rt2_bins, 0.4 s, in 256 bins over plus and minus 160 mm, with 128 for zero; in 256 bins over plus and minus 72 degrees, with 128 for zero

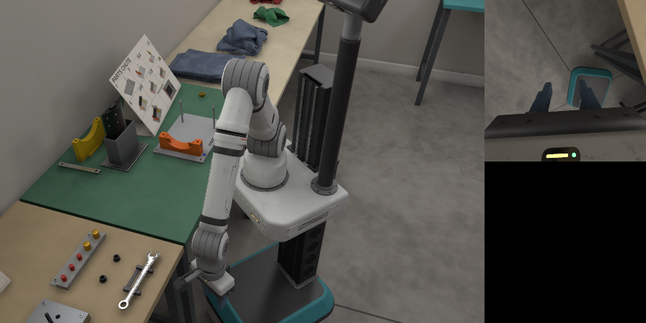R 432 318 139, 0 0 -100, 21 -98 0, 46. Base. Camera 688 864 1134, -40 -64 -66, -85 53 0

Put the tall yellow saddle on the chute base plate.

0 136 53 131 128 128 132 149 128 128 128
